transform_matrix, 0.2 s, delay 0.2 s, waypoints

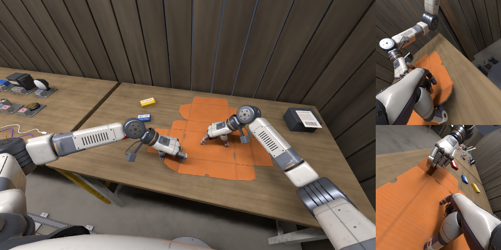R 542 -38 13, 1 1 -100, -4 100 1, 72, tips 15 -14 122, 16 103 124, 6 44 75, -10 40 67, -21 39 60. L 419 122 27, 1 -17 -98, -4 98 -17, 29, tips 16 -16 107, 16 -77 107, 6 -43 74, -10 -40 66, -22 -39 59. Base. Camera 125 14 591, 66 11 -74, 17 -99 0
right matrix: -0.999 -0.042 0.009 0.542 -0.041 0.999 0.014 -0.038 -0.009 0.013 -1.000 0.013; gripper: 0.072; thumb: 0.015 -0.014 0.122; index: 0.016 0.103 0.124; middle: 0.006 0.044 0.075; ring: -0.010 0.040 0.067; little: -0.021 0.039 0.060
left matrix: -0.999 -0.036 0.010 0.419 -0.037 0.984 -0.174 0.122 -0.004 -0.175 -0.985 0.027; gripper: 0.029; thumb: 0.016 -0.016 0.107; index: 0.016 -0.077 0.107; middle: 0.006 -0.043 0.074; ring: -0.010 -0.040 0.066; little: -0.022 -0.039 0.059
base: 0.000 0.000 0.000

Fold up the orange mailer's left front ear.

right matrix: -0.999 -0.037 0.000 0.542 -0.037 0.999 0.004 -0.042 0.000 0.004 -1.000 0.000; gripper: 0.057; thumb: 0.015 -0.008 0.124; index: 0.016 0.091 0.127
left matrix: -0.999 -0.036 0.013 0.422 -0.037 0.985 -0.171 0.089 -0.007 -0.171 -0.985 0.049; thumb: 0.016 -0.017 0.107; index: 0.016 -0.078 0.107; middle: 0.006 -0.044 0.074; little: -0.021 -0.039 0.059
base: 0.000 0.001 0.000
